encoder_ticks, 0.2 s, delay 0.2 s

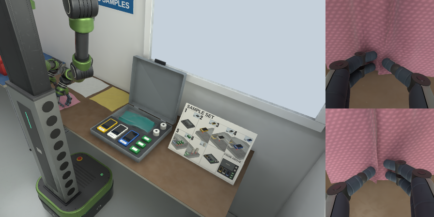R joints -71 11 57 39 -80 67, 149 177 16, 1 0 -100, 99 -14 1, 15, tips 0 -16 144, 12 15 145, -12 17 145. L joints 38 -19 88 -28 -98 -43, 184 367 16, 1 0 -100, -99 14 -1, 9, tips 0 13 144, 12 -13 145, -12 -14 145. Torso joints 824. Base. Camera -579 -1056 982, 70 40 -59, 55 -83 9
1244,2173,2693,2495,1142,2814,15,0,-16,144,12,15,145,-12,17,145,2485,1833,3046,1732,938,1559,9,0,13,144,12,-13,145,-12,-14,145,824,0,0,2048

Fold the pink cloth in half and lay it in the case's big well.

1239,2175,2684,2499,1150,2812,0,0,0,138,12,4,142,-12,4,141,2487,1818,3091,1728,912,1542,23,0,22,145,12,-21,147,-12,-21,147,823,0,0,2048
